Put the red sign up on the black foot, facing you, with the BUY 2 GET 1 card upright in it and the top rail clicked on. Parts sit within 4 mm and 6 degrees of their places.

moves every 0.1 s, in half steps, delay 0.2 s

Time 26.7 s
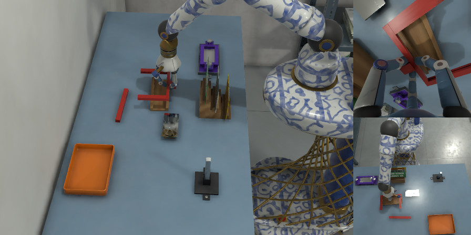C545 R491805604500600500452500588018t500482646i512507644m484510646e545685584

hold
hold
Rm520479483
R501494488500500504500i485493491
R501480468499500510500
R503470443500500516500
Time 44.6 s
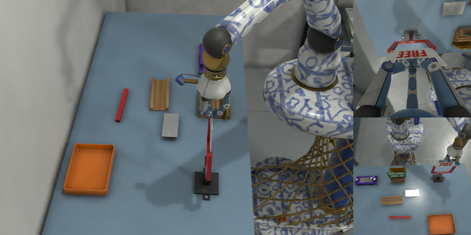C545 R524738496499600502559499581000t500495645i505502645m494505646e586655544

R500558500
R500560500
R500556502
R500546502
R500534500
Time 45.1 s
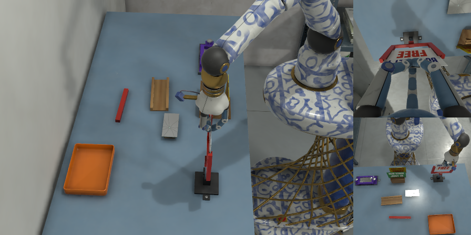C545 R524753496500600502559498581000t500495645i505502645m494505646e583658541

R500524500
R502518500
R500512500
hold
hold
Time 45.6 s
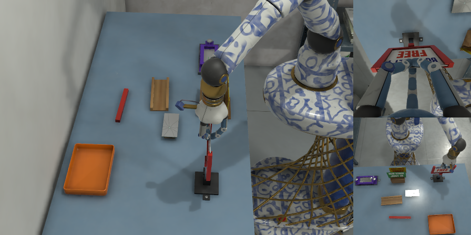C545 R524761496499600502559499581000t500495645i505502645m494505646e580660539

Rt500524482i469483471m532480470
Rt500509495i488493492m513492492
Rt500499500i501500500m500500501
Rt500499500i501501500m499501500
Rt500499499i501501499m499501499
Rt500499499i501501499m499500498
Rt500496500i504503500m497501499
Rt500496501i504503501m496501500
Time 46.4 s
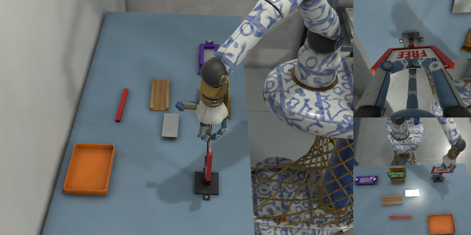C545 R524762496499600502559499581003t500492645i508503646m491507647e580660539

Rt500496501i504503501
Rt500497501
R500496500
R500480500
R500460500t500496500i503502500m497501500
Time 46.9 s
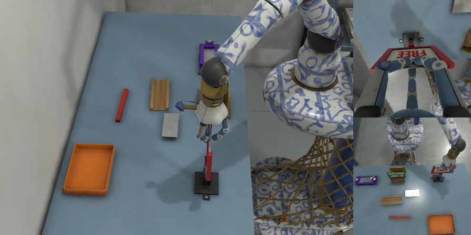C545 R524762496499600502559499581013t500486646i512507646m487508646e580660539

R500442500t500491500i508505500m493504500
R500436500t500487500i511507500m490506500
R500448500
R500464500
R500484500t500499500
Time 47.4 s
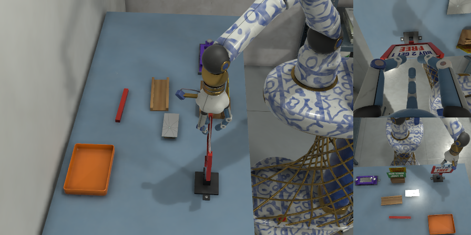C545 R524749496499600502559499581032t500475646i521512646m480512646e583657541

hold
hold
R500500502
B506499500
B516496499
B525494499
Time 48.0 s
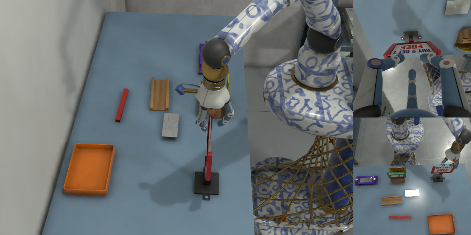C545 R524746496499600502559499581039t500473646i524514646m477514646e584656542

B529493499
B528493499
B521494500
hold
hold
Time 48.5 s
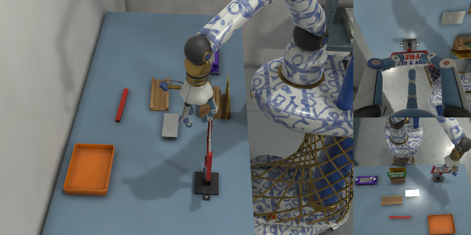C545 R511746500499600502559499580039t500473646i524514646m477514646e572656546

hold
hold
hold
hold
R486508517500486500500
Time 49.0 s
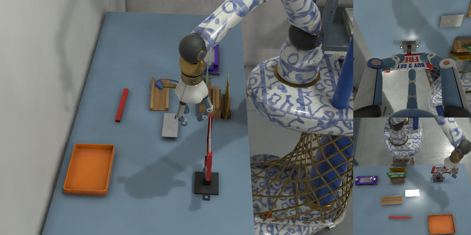C545 R509746501499600502559499580039t500473646i524514646m477514646e570656547

R468520539500472500500
R455534557500460498500
R448544565500450498500
R443550572500444498500
R441552574500444500500
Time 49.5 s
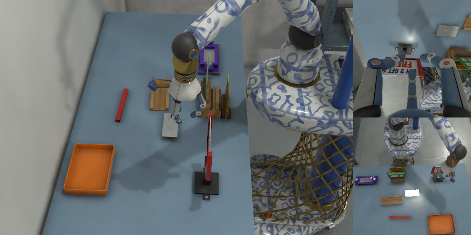C545 R503750508500600502544498590039t500473646i524514646m477514646e566657549

R443554574498444500500
R443554574498442500500
R441552574500442500500
R441552574500442500500
R443552574500442500500
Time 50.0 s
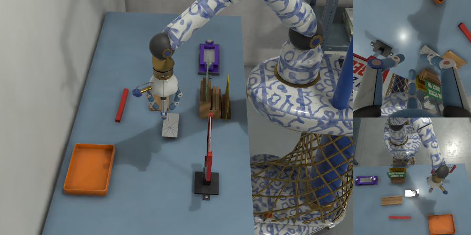C545 R487764527500600501492499600039t500473646i524514646m477514646e553664556

R441552574498442500500
R441550574498442500500
R441550574500442500500
R439550574500442500500
R439550574498444500500
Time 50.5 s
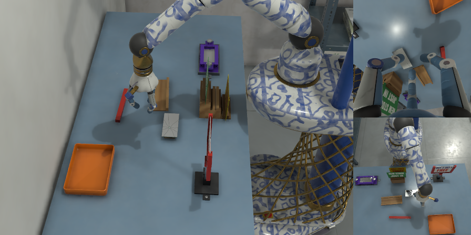C545 R471779547500600500442500581039t500473646i524514646m477514646e538675567

R439548576498444502500
R441548574500444502500
R444548568500446502500
R449544559500452502500
R464534544500464502500
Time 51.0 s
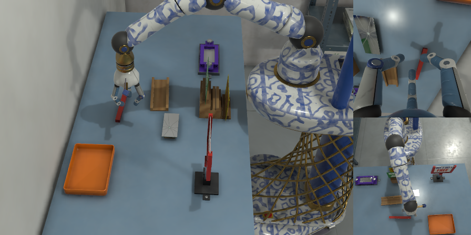C545 R454792568500600500408500540039t500473646i524514646m477514646e526694580

R479524528500476500500
R489514511500486500500
R494506505500494502500
hold
hold
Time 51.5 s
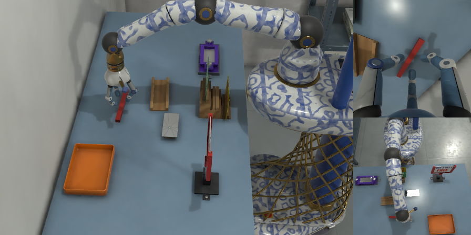C545 R446800578501600500401501511039t500473646i524514646m477514646e521710585

hold
R495520507
R489542513
R487562513
R489566509
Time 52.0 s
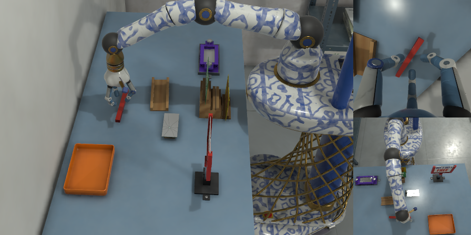C545 R445802579500600500401500510039t500473646i524514646m477514646e521711585

R492556505
R496538502
R500520500
hold
hold
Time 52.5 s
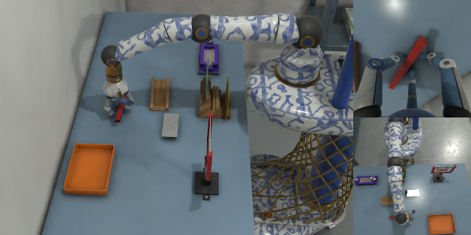C545 R443817581500600500401500511039t500473646i524514646m477514646e519728584

Rt500502500i499499500m502499500
Rt500508500i494496500m506496500
Rt500511500i491494500m510494500
Rt500510500i491495500
Rt500499500i496498500m501499500
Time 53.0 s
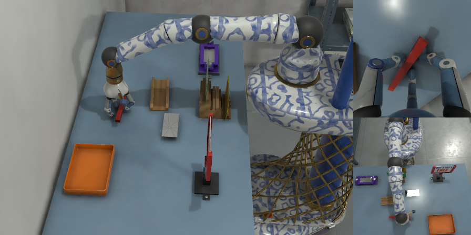C545 R443817581500600500401500511035t500475646i523513646m478513646e519728584

Ri496497500m498501500
Rt500505498i497497498m505496498
Rt500511497i492494496m511493496
Rt500515495i487492493m515491493
Ri488491493
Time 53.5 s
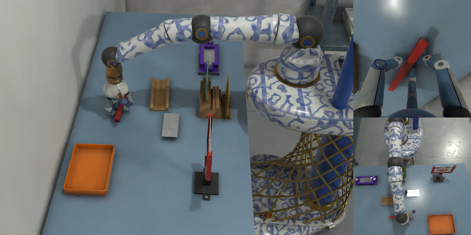C545 R443817581500600500401500511022t500479647i515510646m484510647e519727584

Rt500513494i493492495m506491495
R500494500i498492497m501491497
R500484500i500492498m500490498
R498472500
R500464500i496493496m506492495
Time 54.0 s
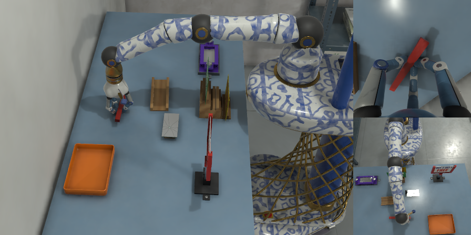C545 R443816581500600500401500511013t500480647i508509643m492509644e519727584

R500466500
R500472502
hold
R500494500
hold
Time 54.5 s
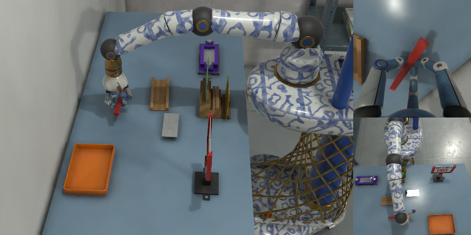C545 R443809581500600500401500511013t500480647i508509643m493509643e520720585

hold
R513484487
R525466469502498498500
R540454452502498496500
R550452437i496493497m504492496e517416486
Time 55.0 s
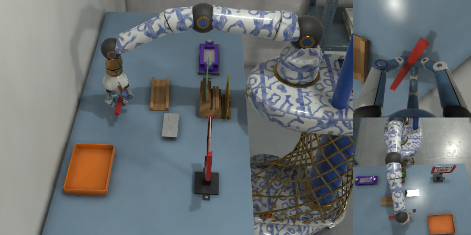C545 R444806579500600500401500510013t500480647i508509643m493509643e520717585

R555452428502500496500
R557452426502498496500
R559452422501498494500
R559452422501500494500
R557452424501500494500
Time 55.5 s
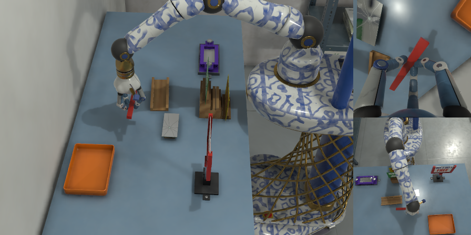C545 R458794561502600502400502509013t500480647i507509643m493509643e526695579

R555450422502498496500
R555450422502498496500
R555450422502500496500
R555450422502500496500
R555452422501498494500
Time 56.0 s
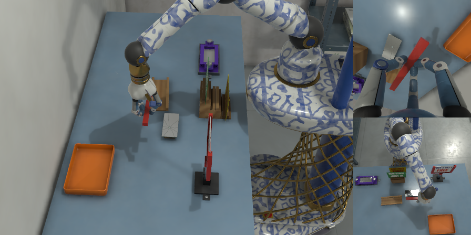C545 R474781541505600504400505508013t500480647i507509643m493509643e534680569

R555452422
R553450425502500496500
R555450424
R555452424502500496500
R557452424
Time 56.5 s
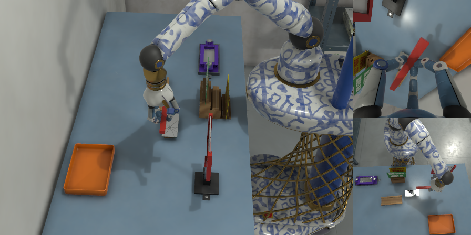C545 R489767520508600505401508508013t500480647i507509643m493509643e543671560

R557454424
R561458424502498498500
R563462424e522494474
R563472428
R560482436500500496500
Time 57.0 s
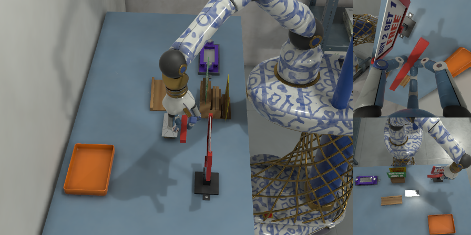C545 R505755499510599507401510507013t500480647i507509643m493509643e551667552

R548494451
R533504469
R519504484
R507502493
Rm503491497
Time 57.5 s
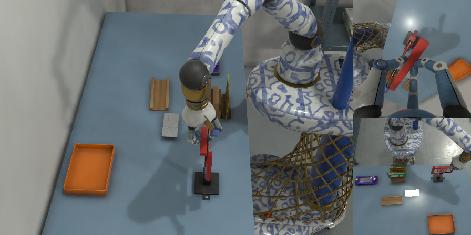C545 R518752486512599507401511507013t500480647i507509643m493509643e555666545

R500500500
hold
Rm505492496
hold
hold
hold
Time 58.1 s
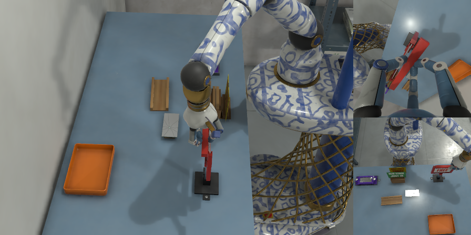C545 R518753485512599507401511507013t500480647i507509643m493509644e555667545

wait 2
R513502505502498502500
R525506508502498504500
R523504506
R515502505502500502500
R506506503
R502508504
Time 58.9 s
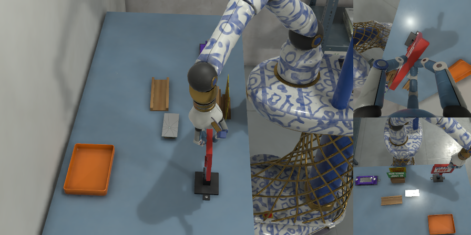C545 R522753486510599508401509506013t500480647i507509643m493509644e558664546

R500508504
R498508504
R499506506
R501502508
R501502506494500501500
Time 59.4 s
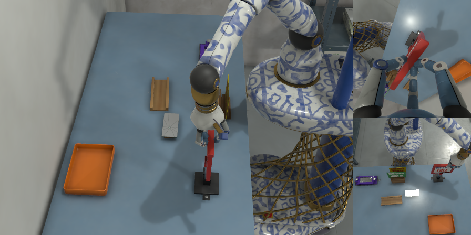C545 R523756487510599509401509506013t500480647i507509643m493509644e558664546

R500506502488500501500
R500508502
R500510500
R500512500
R500510500
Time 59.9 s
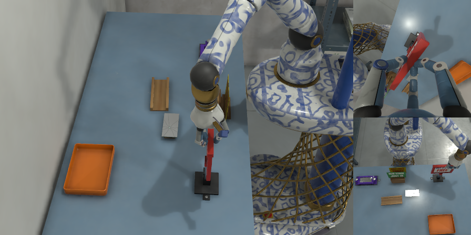C545 R523757488509600503401509505013t500480647i507509643m493509644e558663548

R500508502
hold
hold
R500500502
R500494502
R500490500
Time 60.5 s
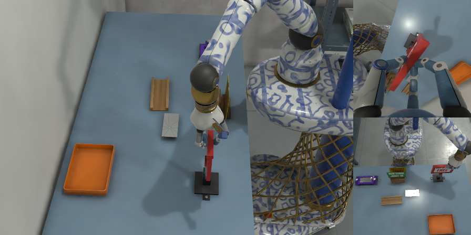C545 R523758488509600503401509505012t500481647i507509643m493509643e558663548

R500486500
hold
hold
R500498500
hold
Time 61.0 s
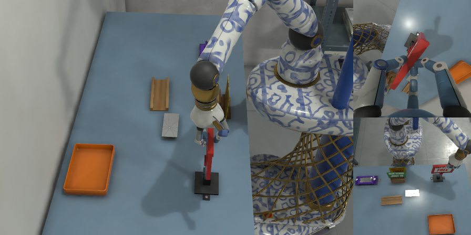C545 R523756488509600503401509505013t500481647i507509643m493509644e558662548

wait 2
R500504500
R500510500t500510496i497494498m504494497
Rt500503499i499498499m501498499
R500502502t500499500i501500500m499500500
Rt500499500i501501500m499501500
Rt500499500i502501500m498501500
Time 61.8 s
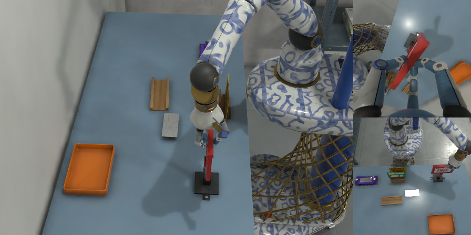C545 R523758488509600503401509505013t500480647i508509643m493509644e558663548

Rt500498499i502501500m498501500
Rt500495499i507503501m493503501
Rt500493499i511503502m488504502
Rt500496500i512503503m488503502
hold
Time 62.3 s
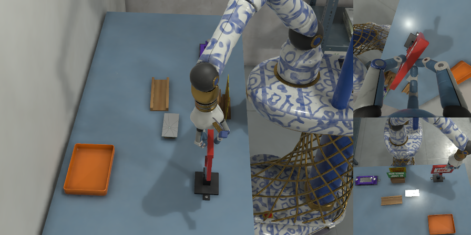C545 R523758488509600503401509505021t500476647i511511643m489511644e558663548

R500496500t500499500i506502501m494501501
R500476498t500493500i509504501m491503501
R500452496t500490500i511505501m490505501
R503432490m492504500
R507426485i505502500
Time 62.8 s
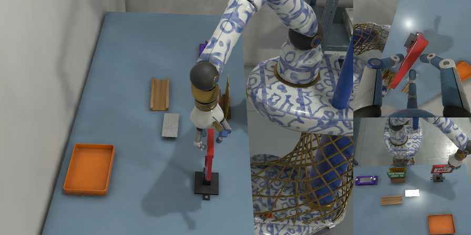C545 R523756488509600503401509505042t500470647i524515646m476515646e559662548

R509440487
R505460491
R502480496m499500500
hold
hold
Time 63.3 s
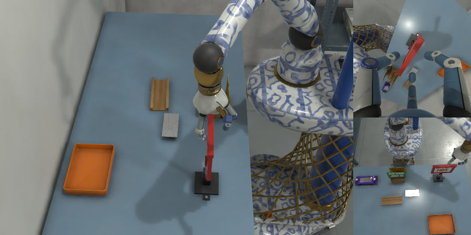C545 R524740485509600503401509505059t500462647i533519647m468519646e562659549

R500500500
hold
hold
hold
hold
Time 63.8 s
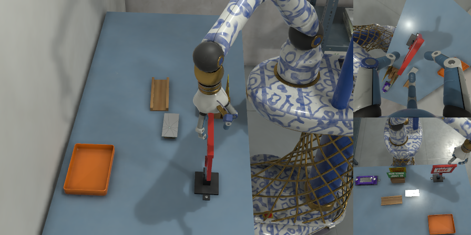C545 R524739485509600503401509505060t500462647i533519647m467519646e562659549

hold
hold
hold
hold
hold
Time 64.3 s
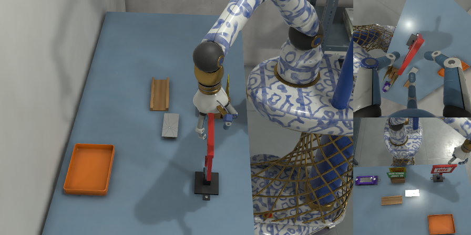C545 R524739485509600503401509505060t500462647i533519647m467519646e562659549

done
